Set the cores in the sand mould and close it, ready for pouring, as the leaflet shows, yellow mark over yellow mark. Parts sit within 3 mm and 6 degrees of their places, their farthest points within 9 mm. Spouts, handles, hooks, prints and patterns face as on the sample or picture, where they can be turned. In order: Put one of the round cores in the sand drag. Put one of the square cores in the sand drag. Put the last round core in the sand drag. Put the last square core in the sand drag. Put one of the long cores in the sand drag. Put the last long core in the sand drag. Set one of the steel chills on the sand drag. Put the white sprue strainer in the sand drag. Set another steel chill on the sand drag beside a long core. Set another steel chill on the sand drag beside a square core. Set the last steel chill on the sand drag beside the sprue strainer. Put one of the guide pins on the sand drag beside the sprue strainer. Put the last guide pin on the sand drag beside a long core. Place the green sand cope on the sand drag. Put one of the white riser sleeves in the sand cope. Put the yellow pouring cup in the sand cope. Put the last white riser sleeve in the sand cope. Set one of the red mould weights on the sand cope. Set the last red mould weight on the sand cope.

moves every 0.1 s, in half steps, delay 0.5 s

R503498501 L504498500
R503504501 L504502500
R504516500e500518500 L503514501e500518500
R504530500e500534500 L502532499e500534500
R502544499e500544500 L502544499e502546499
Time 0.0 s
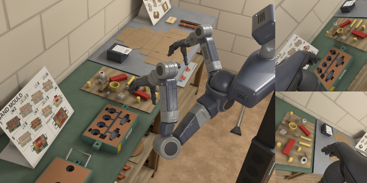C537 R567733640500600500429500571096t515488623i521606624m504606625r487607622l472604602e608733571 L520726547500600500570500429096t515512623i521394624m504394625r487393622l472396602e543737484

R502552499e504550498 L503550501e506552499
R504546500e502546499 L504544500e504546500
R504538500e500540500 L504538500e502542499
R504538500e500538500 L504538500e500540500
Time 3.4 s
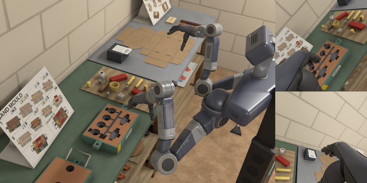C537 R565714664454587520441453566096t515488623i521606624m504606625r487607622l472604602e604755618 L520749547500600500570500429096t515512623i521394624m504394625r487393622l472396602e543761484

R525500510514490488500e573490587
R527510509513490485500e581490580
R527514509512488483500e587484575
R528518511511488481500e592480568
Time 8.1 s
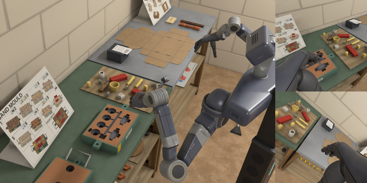C537 R611742674500600500409500543096t515488623i521606624m504606625r487607622l472604602e702731667 L524747557530584545585497448096t515512623i521394624m504394625r487393622l472396602e553763475

L510498515523486479500e526530507
L511498517524488481500e531524500
L510498515524488481500
L510498515523486479500
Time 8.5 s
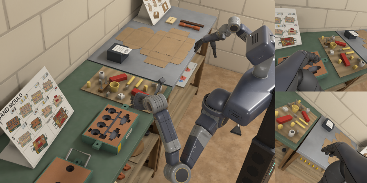C537 R611742674500600500409500543096t515488623i521606624m504606625r487607622l472604602e702731667 L526746562537568563589493456096t515512623i521394624m504394625r487393622l472396602e558771477

L508498516523486479500e533532512
L511498517526486480500e539526507
L510498515526486480500
L510498515523488479500
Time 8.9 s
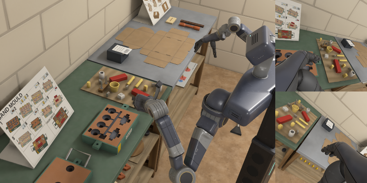C537 R611742674500600500409500543096t515488623i521606624m504606625r487607622l472604602e702731667 L528745566539549578592486463096t515512623i521394624m504394625r487393622l472396602e565777478

L510498515521488480500
L510500515521488483500
L508500512516490487500
L506500508513494489500
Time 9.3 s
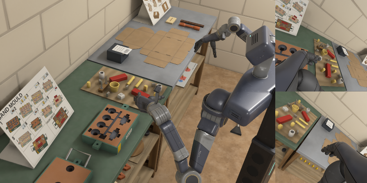C537 R611742674500600500409500543096t515488623i521606624m504606625r487607622l472604602e702731667 L530743571536527589593478470096t515512623i521394624m504394625r487393622l472396602e573784481

L504498503
hold
L501500497500500500500
hold
